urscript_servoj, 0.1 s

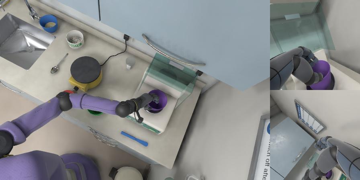R joints 73 42 -24 125 -114 58 -62, 427 -119 640, 10 99 5, 99 -10 2, 83, tips 17 -11 104, 26 92 107, 7 92 107. L joints 61 33 -49 80 13 -61 79, 703 277 265, 52 -18 -84, -76 -53 -36, 31, tips 17 -17 106, 26 -64 106, 7 -64 106. Torso joints 481. Camera 416 71 1190, 22 31 -92, 94 -32 12
servoj([1.2791, 0.7284, -0.4186, 2.1796, -1.9958, 1.0101, -1.0746]) # right
rq_move(0) # right
set_thumb([0.017, -0.011, 0.104]) # right
set_index([0.026, 0.092, 0.107]) # right
set_middle([0.007, 0.092, 0.107]) # right
servoj([1.0602, 0.5675, -0.8574, 1.3887, 0.2274, -1.0564, 1.3799]) # left
rq_move(160) # left
set_thumb([0.017, -0.017, 0.106]) # left
set_index([0.026, -0.064, 0.106]) # left
set_middle([0.007, -0.064, 0.106]) # left
set_torso([0.481])

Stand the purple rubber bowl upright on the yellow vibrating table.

servoj([1.0529, 0.5663, -0.8578, 1.3857, 0.2207, -1.0490, 1.3841]) # left
rq_move(166) # left
set_thumb([0.017, -0.020, 0.106]) # left
set_index([0.026, -0.061, 0.106]) # left
set_middle([0.007, -0.061, 0.106]) # left
